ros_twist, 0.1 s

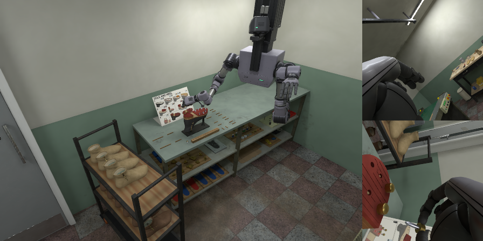R 289 -536 246, -12 -69 -72, 90 -37 21, 2, tips 15 32 109, 22 55 110, 5 44 64, -12 42 57, -28 39 52. L 513 339 673, 63 21 -75, -77 -1 -64, 96, tips 15 12 123, 26 -105 124, 5 -106 125, -16 -106 122, -40 -102 103. Base. Camera 1676 587 1232, -65 -54 -54, -63 78 -3

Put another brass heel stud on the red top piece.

right_twist: {linear: {x: 0.170, y: 0.136, z: 0.092}, angular: {x: -0.17, y: -0.37, z: 0.07}}
right_gripper: {position: 0.000}
right_thumb: {thumb_x: 0.000, thumb_y: 0.000, thumb_z: 0.000}
right_index: {index_x: 0.000, index_y: 0.000, index_z: 0.000}
right_middle: {middle_x: 0.000, middle_y: 0.000, middle_z: 0.000}
right_ring: {ring_x: 0.000, ring_y: 0.000, ring_z: 0.000}
right_little: {little_x: 0.000, little_y: 0.000, little_z: 0.000}
left_twist: {linear: {x: 0.000, y: 0.000, z: 0.000}, angular: {x: 0.00, y: 0.00, z: 0.00}}
left_gripper: {position: 0.096}
left_thumb: {thumb_x: 0.000, thumb_y: 0.000, thumb_z: 0.000}
left_index: {index_x: 0.000, index_y: 0.000, index_z: 0.000}
left_middle: {middle_x: 0.000, middle_y: 0.000, middle_z: 0.000}
left_ring: {ring_x: 0.000, ring_y: 0.000, ring_z: 0.000}
left_little: {little_x: 0.000, little_y: 0.000, little_z: 0.000}
cmd_vel: {linear: {x: 0.000, y: 0.000}, angular: {z: 0.00}}
